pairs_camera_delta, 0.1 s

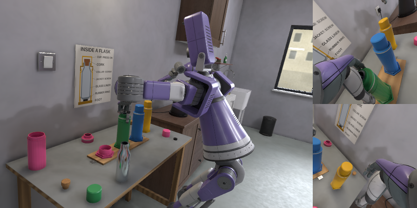R 38 -89 1489, -12 96 24, -96 -18 21, 70, tips 15 4 124, 23 89 126, 6 89 126, -10 40 66. L -180 81 1153, -12 96 23, 42 26 -87, 79, tips 15 0 124, 24 -94 125, 6 -94 125, -10 -40 66. Base. Camera 571, 13 -96 -24

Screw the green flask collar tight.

R: position x=+0 y=+0 z=+0 grip=-1 thumb thumb_x=+0 thumb_y=+0 thumb_z=+0 index index_x=+0 index_y=+0 index_z=+0 middle middle_x=+0 middle_y=+0 middle_z=+0 ring ring_x=+0 ring_y=+0 ring_z=+0 | L: position x=-1 y=+0 z=+1 rotation rx=+3.4 ry=-22.1 rz=-5.6 thumb thumb_x=+0 thumb_y=+0 thumb_z=+0 index index_x=+0 index_y=+0 index_z=+0 middle middle_x=+0 middle_y=+0 middle_z=+0 ring ring_x=+0 ring_y=+0 ring_z=+0 | base forward=+0 left=+0 turn_left=+0.0
